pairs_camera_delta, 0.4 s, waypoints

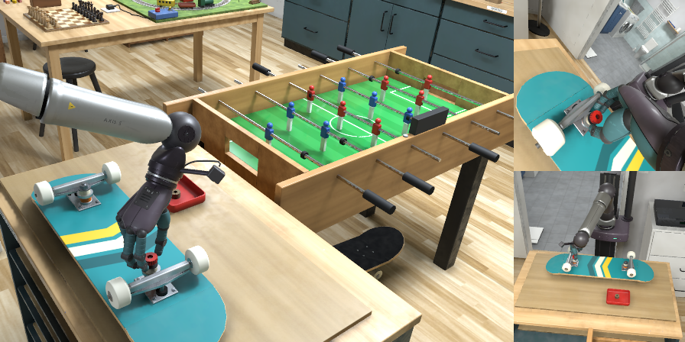R -198 158 991, -6 85 52, -52 42 -75, 32, tips 15 24 124, 24 70 126, 6 70 126, -10 41 60, -22 39 55. Camera 774, 6 -85 -52

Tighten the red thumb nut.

rotation rx=+3.5 ry=-49.8 rz=-30.8 grip=-1 thumb thumb_x=+0 thumb_y=+0 thumb_z=+0 index index_x=+0 index_y=+0 index_z=+0 middle middle_x=+0 middle_y=+0 middle_z=+0 ring ring_x=+0 ring_y=-1 ring_z=+5 little little_x=+0 little_y=+0 little_z=+4
